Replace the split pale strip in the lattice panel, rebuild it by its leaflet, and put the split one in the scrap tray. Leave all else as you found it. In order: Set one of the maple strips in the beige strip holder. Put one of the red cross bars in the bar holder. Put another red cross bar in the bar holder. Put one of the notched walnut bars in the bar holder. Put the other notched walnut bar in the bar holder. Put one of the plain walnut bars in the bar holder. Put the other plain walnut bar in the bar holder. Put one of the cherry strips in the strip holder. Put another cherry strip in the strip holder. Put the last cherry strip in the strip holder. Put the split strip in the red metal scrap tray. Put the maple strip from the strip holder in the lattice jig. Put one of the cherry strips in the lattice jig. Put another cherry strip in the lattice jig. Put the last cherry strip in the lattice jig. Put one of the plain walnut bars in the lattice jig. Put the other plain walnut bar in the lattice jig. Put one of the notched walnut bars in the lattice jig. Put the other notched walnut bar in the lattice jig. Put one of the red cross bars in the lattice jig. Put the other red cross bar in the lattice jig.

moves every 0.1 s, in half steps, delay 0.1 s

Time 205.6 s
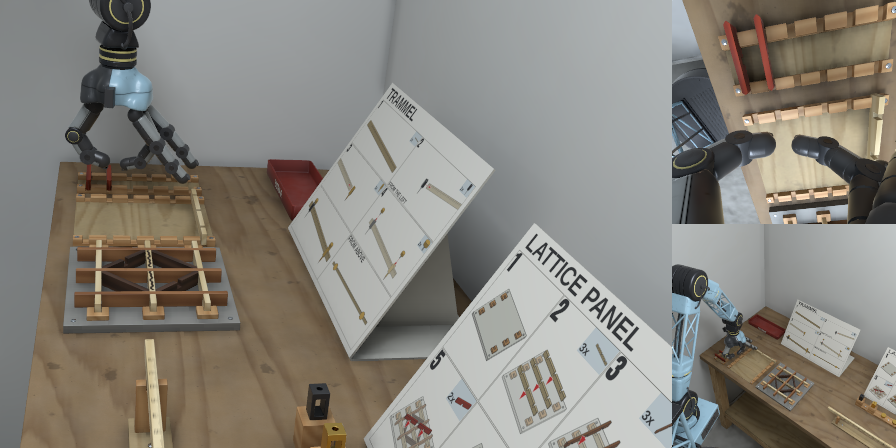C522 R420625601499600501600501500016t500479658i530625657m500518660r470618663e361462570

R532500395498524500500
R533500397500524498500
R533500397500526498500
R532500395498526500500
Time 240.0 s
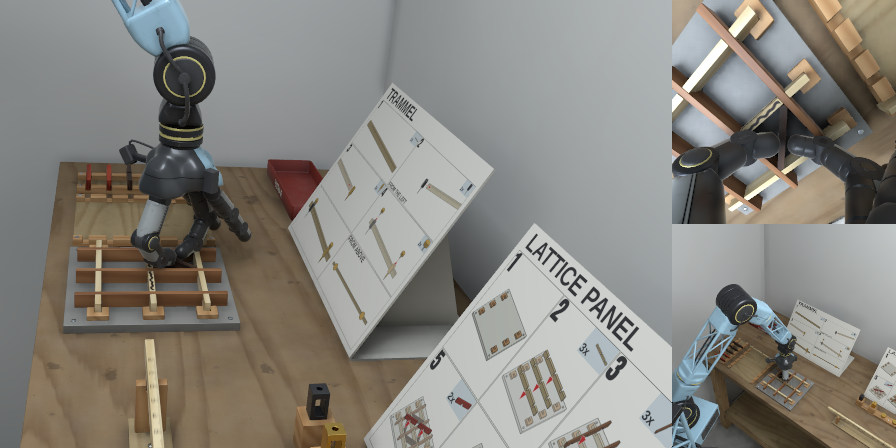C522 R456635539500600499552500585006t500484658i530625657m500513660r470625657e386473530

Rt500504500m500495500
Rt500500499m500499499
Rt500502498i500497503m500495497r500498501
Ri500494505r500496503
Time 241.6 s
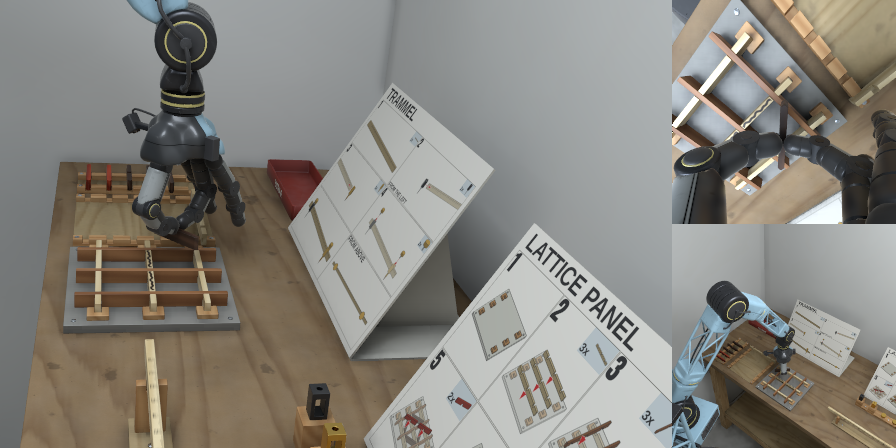C522 R455623547500600500558500581000t500486658i530604672m500510660r470601673e379467535

R491496599500522500500e500498545
R490500603500524500500i500496502r500496502e502502548
R490500605500524500500t500509494i500494503
R490500607502524500500
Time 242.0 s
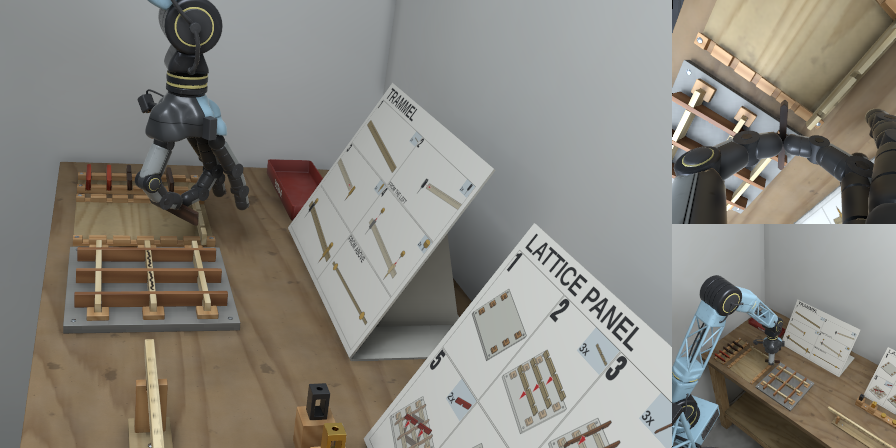C522 R453623569500600499571501570000t500486659i530599675m500510660r470596676e379467546

R490500605502524500500
R490500603502524500500
R490500605500524500500
R490498605500524500500
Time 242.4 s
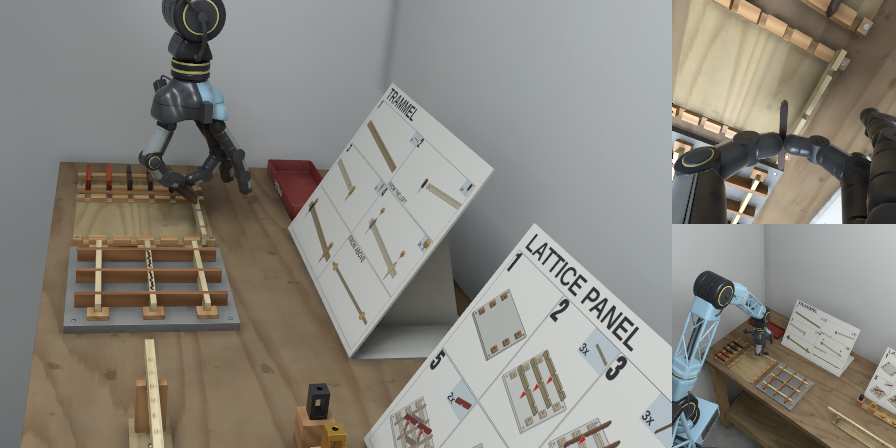C522 R451623591500600499583500555000t500486659i530595676m500510660r470596676e379469559

R490500605502522500500
R490500603502522500500
R490500603502524500500
R490500605500524500500
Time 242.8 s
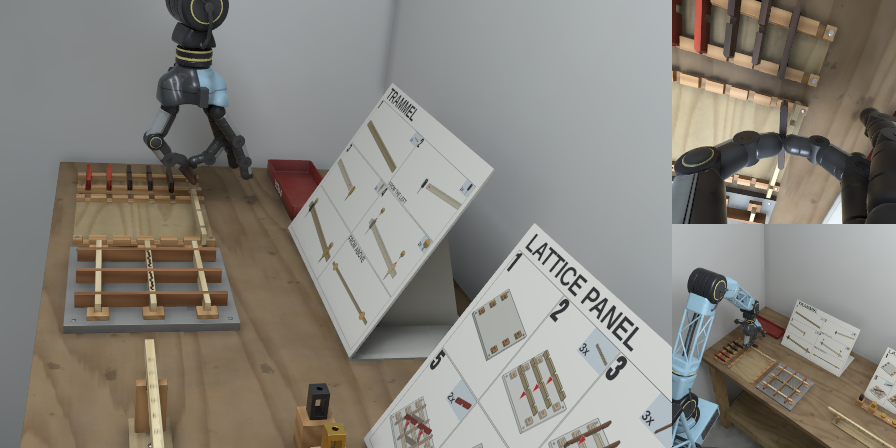C522 R449623611500600500591500542000t500486659i530595676m500510660r470596676e379471568

R491504601500522500500
R494522582502518500500
R494538558502514500500
R497542531
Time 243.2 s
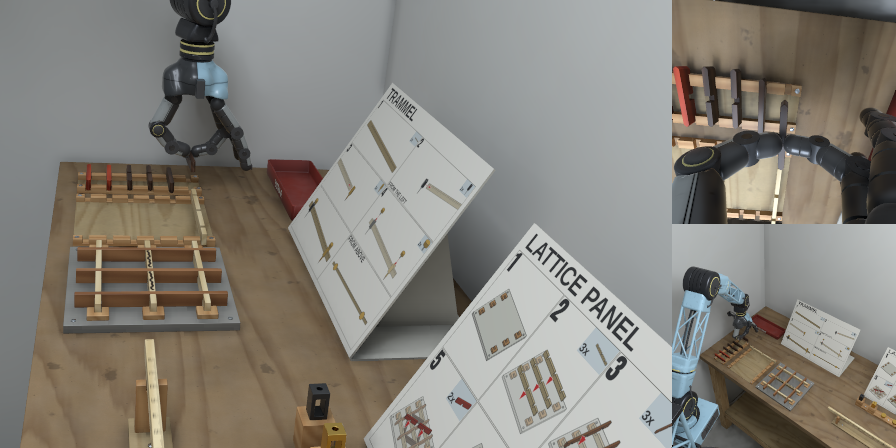C522 R447627632500600500596500526000t500486659i530595676m500510660r470596676e380477583

R498534513
R500518500
R500506498
hold
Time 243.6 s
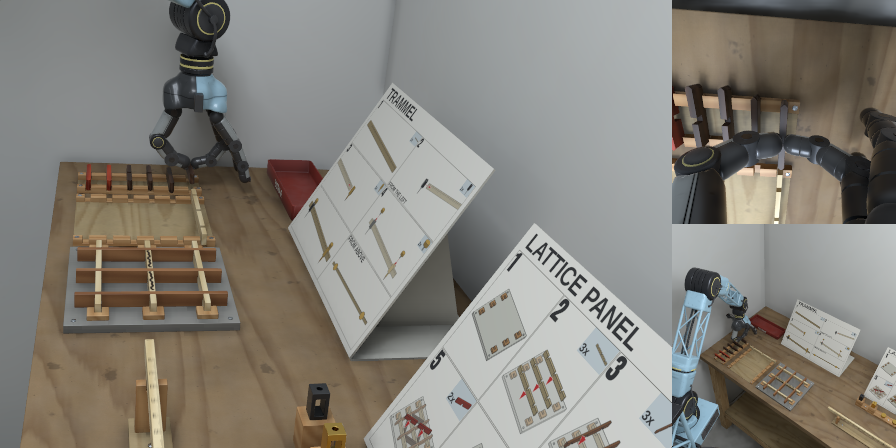C522 R447632633500600500597500526000t500486659i530595676m500510660r470596676e382480586

R500500500500502500500
hold
hold
R500506500498500500500
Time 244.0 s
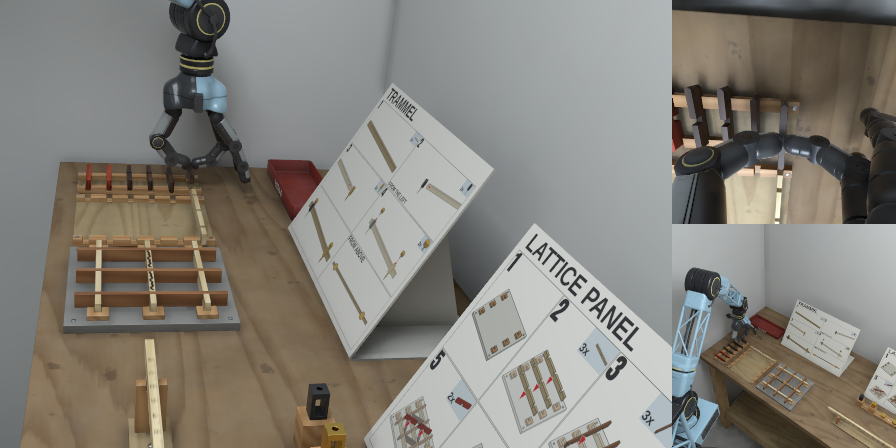C522 R447632633500600500597500525000t500486659i530595676m500510660r470596676e382480586

R500512500498500502500
R500514500498498502500
R500512500
R500510500
